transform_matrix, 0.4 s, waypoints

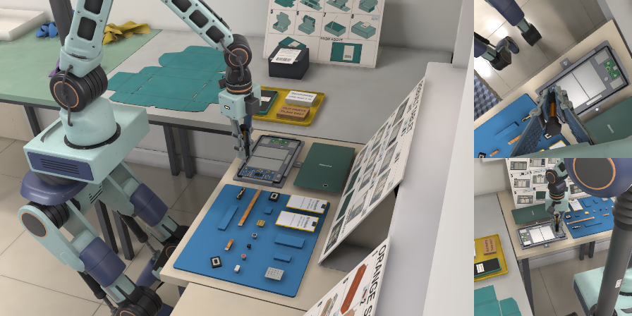R 410 122 848, -1 0 -100, 35 94 0, 11. Base. Camera 889 -959 1642, -35 75 -57, 93 37 -8
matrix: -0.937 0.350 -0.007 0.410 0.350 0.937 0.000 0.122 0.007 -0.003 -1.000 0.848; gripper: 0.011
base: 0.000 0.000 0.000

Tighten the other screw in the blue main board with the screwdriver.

matrix: -0.937 0.350 -0.004 0.410 0.350 0.937 -0.003 0.122 0.003 -0.005 -1.000 0.845; gripper: 0.006
